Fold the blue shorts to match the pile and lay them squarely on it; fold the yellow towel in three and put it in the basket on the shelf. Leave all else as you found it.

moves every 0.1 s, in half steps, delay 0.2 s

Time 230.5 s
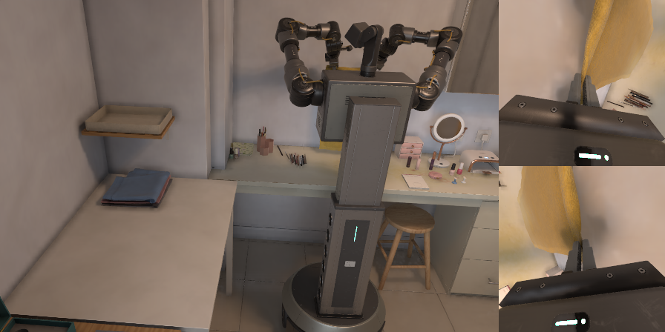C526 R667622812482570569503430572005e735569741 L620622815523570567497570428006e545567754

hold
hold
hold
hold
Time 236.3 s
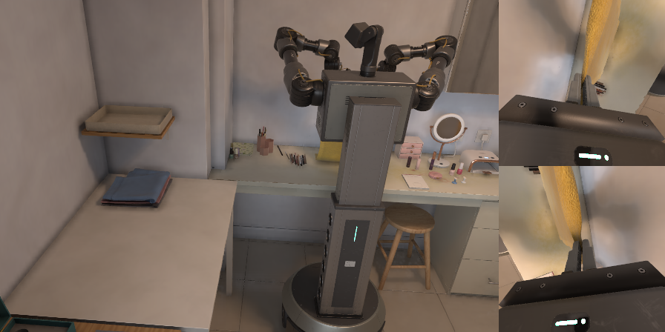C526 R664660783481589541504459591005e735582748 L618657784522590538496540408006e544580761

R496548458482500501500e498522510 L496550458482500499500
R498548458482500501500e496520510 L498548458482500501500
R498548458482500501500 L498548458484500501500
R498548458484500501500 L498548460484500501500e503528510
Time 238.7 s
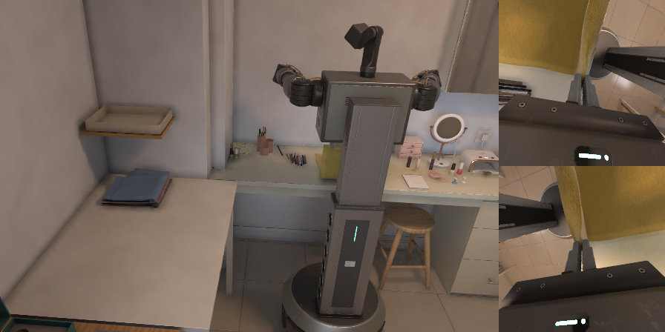C526 R662715736479596484504517599005e731625758 L615712737520596482496483402006e547626768

R497526478492500500500 L497526478492500500500
R499516486 L499516486
L500506494
R500500498
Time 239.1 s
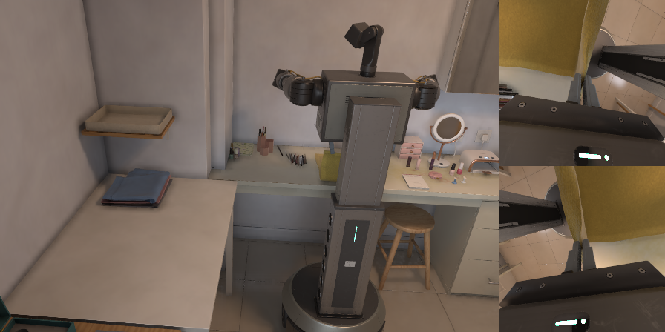C526 R661721731479595479504522597005e730630757 L615718733520595477496478403006e547631767

hold
hold
hold
hold
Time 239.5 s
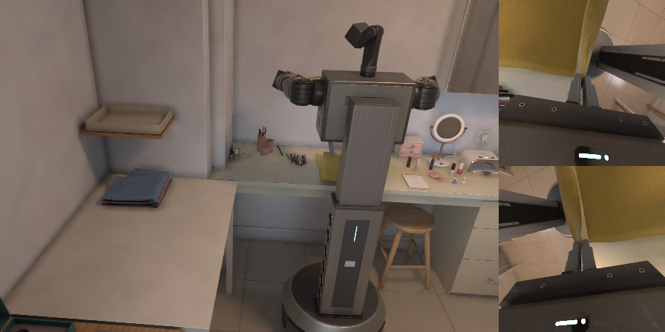C526 R661722730479595479504522597005e730630757 L615718732520595477496478403006e547631767

hold
hold
hold
hold
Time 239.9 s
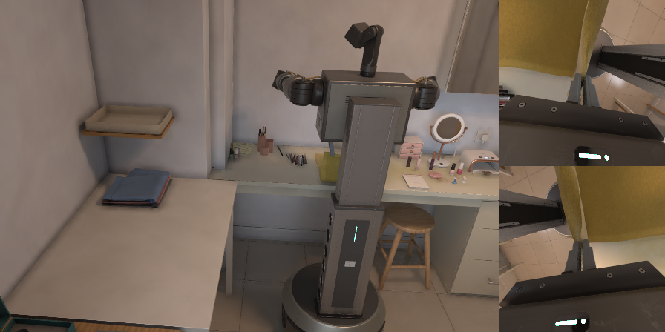C526 R661722730479595479504522597005e730630757 L615718732520595477496478403006e547631767

hold
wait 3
R500506502 L500508502
R500514504498500502500 L500516504498500500500
R502520506496500502500 L500522506496500500500
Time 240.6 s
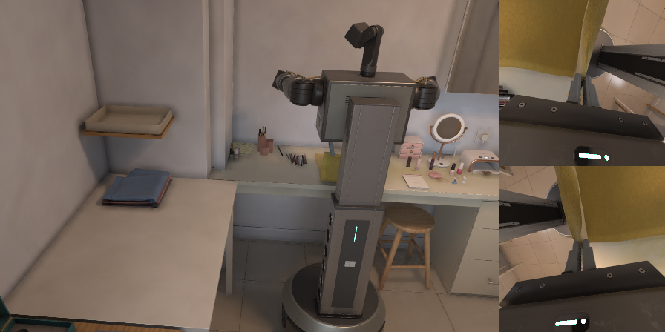C526 R661722731479595479504522597005e730631757 L615718732520595477496478403006e547632767

R502522508 L500522508496500500500
R502524508496500500500 L500526510496500500500
R502526508 L500528510496500500500
R502526510496500502500 L499530512496498498500
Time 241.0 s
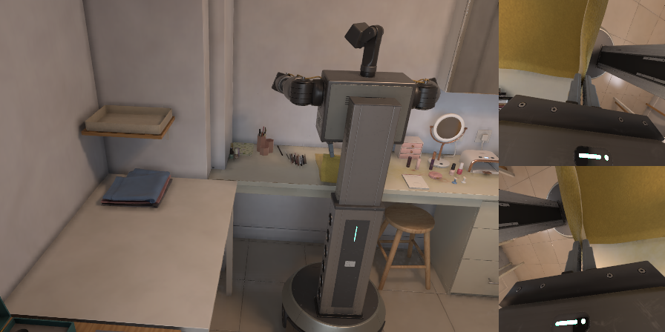C526 R661726732478595477504524597005e731634756 L615723734520595475496475403006e546636767

R501528512 L499532514496498498500
R501530512496502502500 L501534516496500500500
R501532512496502502500 L501536516496500500500
R501532514494500502500 L501536518496500500500
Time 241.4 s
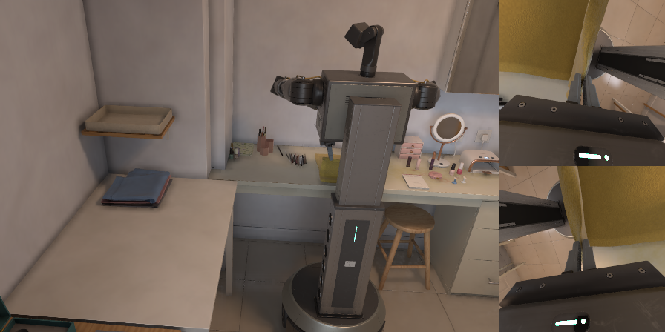C526 R661732734477594474504527596005e731638755 L615729736521594472496473404006e545640765

R501534514494500502500 L501536522496500498500
R499532514494500502500 L501536522494500498500
R501532514496500502500e490516500 L501536522
R501532516496500502500e488512501 L501534524496498500500
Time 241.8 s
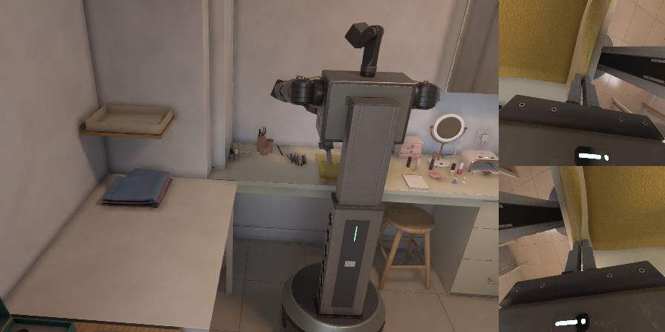C526 R662738737476593471504531595005e731643754 L615737740522593469496469405006e545645764

R501532518496500502500 L501534524496500500500
R501530520 L501532526496500500500
R501528522 L503532526
R501526524 L503530528
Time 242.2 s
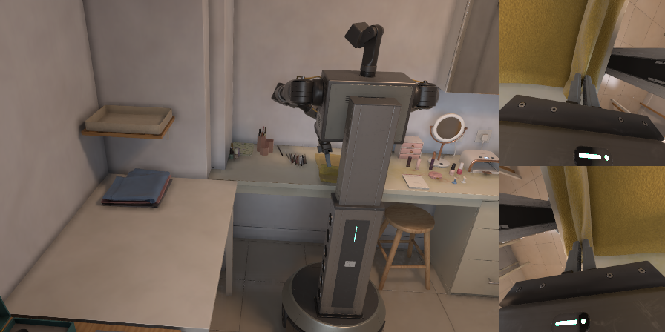C526 R662745740475591468503534594005e728645755 L615744745522591466496466406006e548649763

R501524524 L501528528
R503522524 L501524526
R503520524 L501522524
R501518522 L501520522
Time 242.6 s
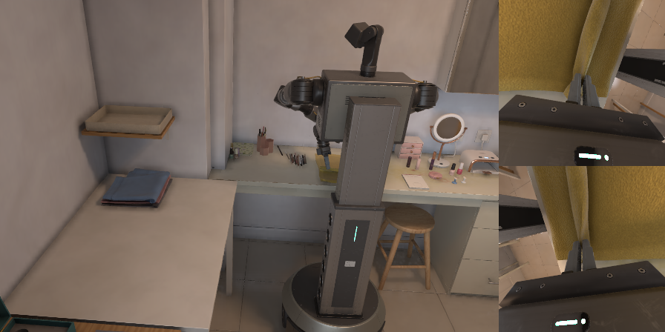C526 R662750745475591468503534594005e725648755 L616750751522591466496466406006e551651762

R501516520 L501518520
R502510510
hold
R500500500
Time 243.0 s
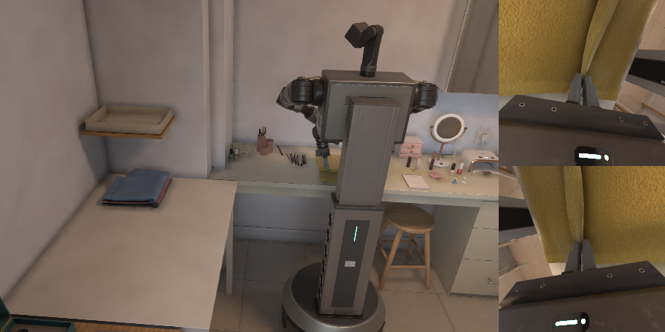C526 R662754750475591467503534594005e723649755 L616754755522591466496466406006e554653762

hold
hold
R500500504508500498539 L500500504508500498538e496492504
R502500506516500499500 L502500508516500499500
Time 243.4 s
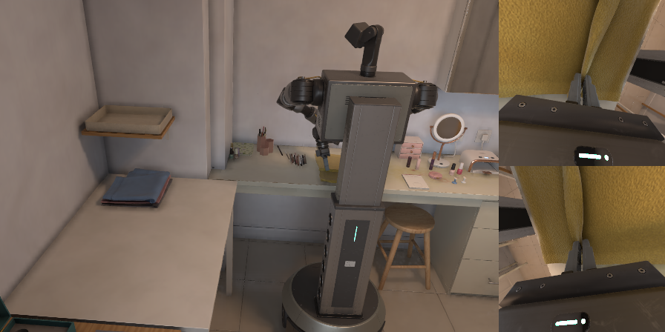C526 R662754750475591468503534594005e723649755 L616754755522591466496466406006e554653762

R502498508520500499500 L500498508520500499500
R500498508520500499500 L500498506520500499500
R498498508520500499500 L502498508520500499500
R500498508518500501500 L500498508518500499500
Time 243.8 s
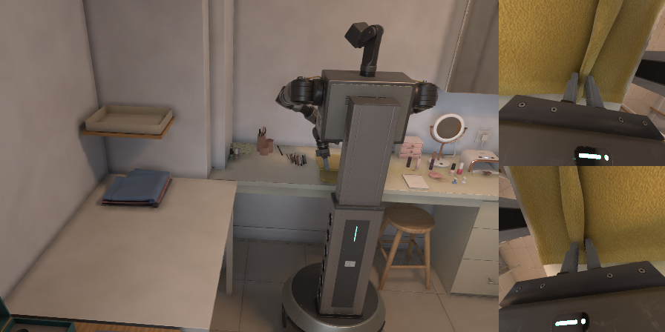C526 R663754751476594477504524597029e726649754 L616754757523594476496476403030e551651762

R502498504512500501500 L500498504512500501500
hold
L502500500
hold
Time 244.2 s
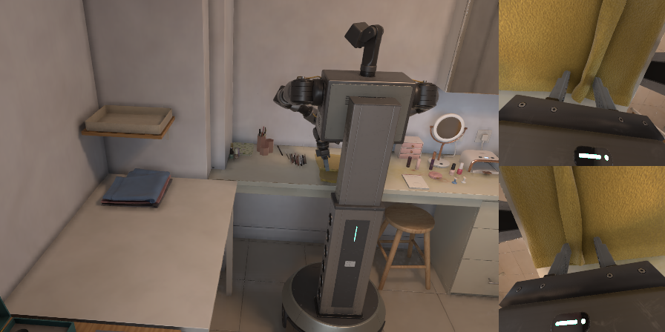C526 R663753752476596487504514599044e728649753 L616753758523596486496486401044e550651762

hold
R498500494504500500511 L500500498504500498511
R497500488510500500500 L500500498510500498500
R497502486514500501500 L500500496512498499500
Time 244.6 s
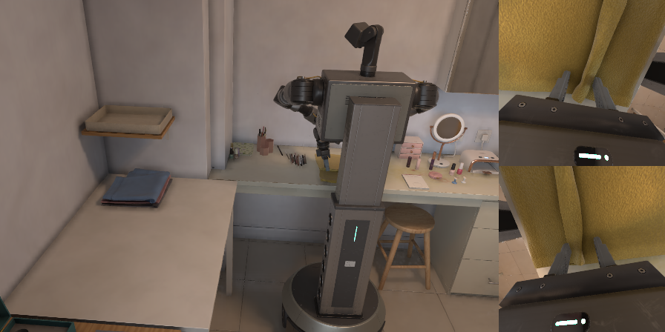C526 R663753752476596488504513599044e728649753 L616753758523596487496487401045e550651762

R499502488514500501500e506504496 L500500498514498499500
R500500492514502499500 L498502498514500499500
R498500496512502499500 L498502500512500499500
R498504498510500500500 L500504500510500500500
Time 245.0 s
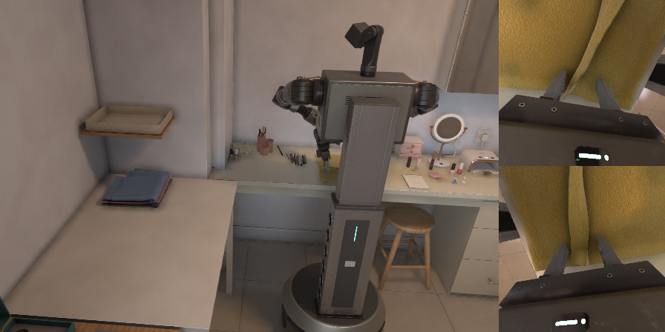C526 R662754750476597498504503600055e730650752 L616754757524597496496497400055e547652762

R500506500508500500500 L500506502508500500500
R502504504506500500500 L502506504506500500500
R502502506 L500504508
R499502514 L501502514
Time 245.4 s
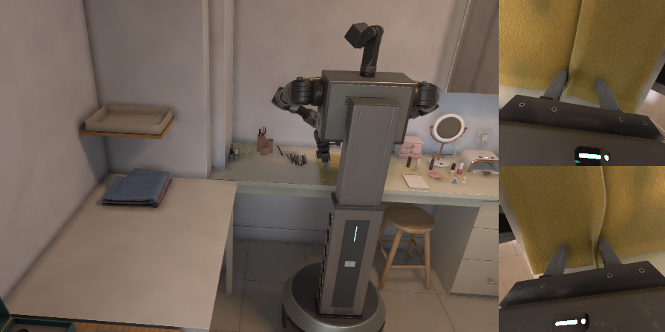C526 R662754750476597504504497600055e731651751 L616755758524597502496502400055e547653761

R499502522 L501500520
R501500526 L501498524
R503500524 L501500522
R503500526 L501500522
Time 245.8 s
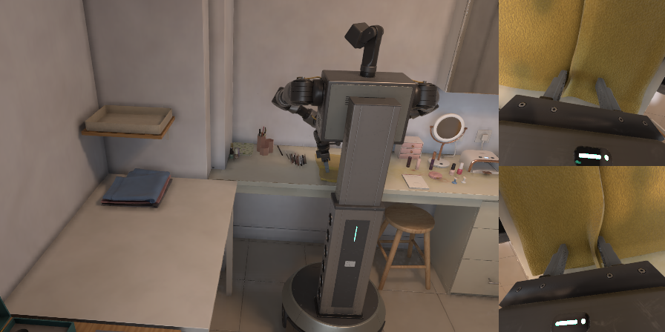C526 R662755753476597504504497600055e730651752 L616755761524597502496503400055e548653762

R501500524 L503500520
R501500526 L501500522e508490504
R501500526 L501500520
R503500528 L501500520
